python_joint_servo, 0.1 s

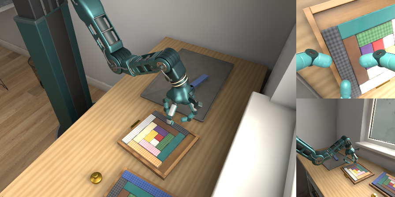R joints 23 33 90 10 -91 135, 552 -232 808, -6 -32 -95, -94 -31 16, 47, tips 0 -32 136, 28 16 137, -27 16 136. Torso joints 554. Base. Camera 634 -785 1473, -23 67 -70, 95 32 0
arm.servo_j([0.405, 0.583, 1.570, 0.178, -1.580, 2.348])
arm.gripper.move(0.047)
arm.move_thumb(0.000, -0.032, 0.136)
arm.move_index(0.028, 0.016, 0.137)
arm.move_middle(-0.027, 0.016, 0.136)
torso.move(0.554)
base.move(0.000, 0.000, 0.000)

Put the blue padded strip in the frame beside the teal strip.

arm.servo_j([0.363, 0.590, 1.579, 0.138, -1.638, 1.980])
arm.gripper.move(0.048)
arm.move_thumb(0.000, -0.031, 0.137)
arm.move_index(0.028, 0.016, 0.136)
arm.move_middle(-0.028, 0.016, 0.136)
